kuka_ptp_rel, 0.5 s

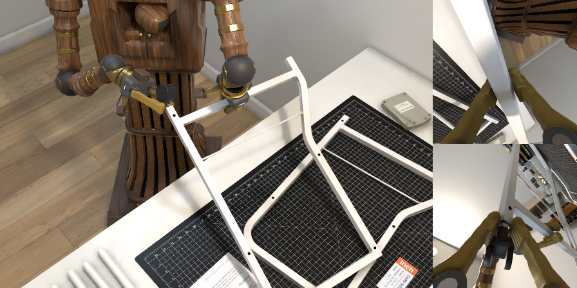R joints 19 6 137 126 10 44 162, 439 91 1005, 67 74 1, -65 60 -47, 15. L joints 144 -7 -13 101 17 -70 104, 393 250 976, -40 -11 -91, -76 -52 39, 10. Torso joints 349. Camera 1299 252 1878, -65 -2 -76, -5 100 1

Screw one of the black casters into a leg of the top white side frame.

R: PTP_REL {A1 -1.57, A2 -1.51, A3 0.45, A4 0.04, A5 -1.72, A6 -0.08, A7 1.04}
R: GRIP(20.2)
L: GRIP(0.0)
